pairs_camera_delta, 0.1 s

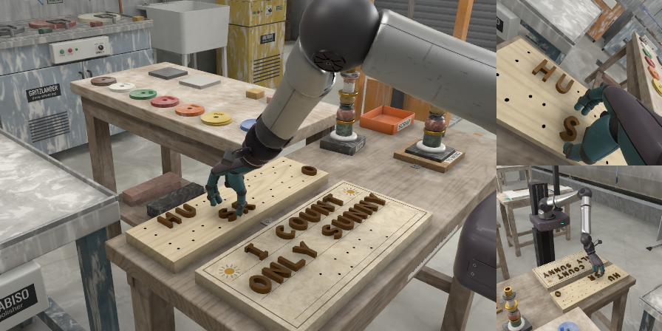R -46 87 1079, -2 90 43, -75 -29 60, 55, tips 15 12 124, 24 82 125, 6 82 126, -10 40 66, -21 39 60. Base. Camera 601, 1 -90 -43

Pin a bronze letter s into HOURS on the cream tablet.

position x=-1 y=+10 z=+6 rotation rx=-0.1 ry=+0.5 rz=+0.1 grip=+1 thumb thumb_x=+0 thumb_y=+0 thumb_z=+0 index index_x=+0 index_y=+0 index_z=+0 middle middle_x=+0 middle_y=+0 middle_z=+0 ring ring_x=+0 ring_y=+0 ring_z=-1 little little_x=+0 little_y=+0 little_z=+0 | base forward=+0 left=+0 turn_left=+0.0
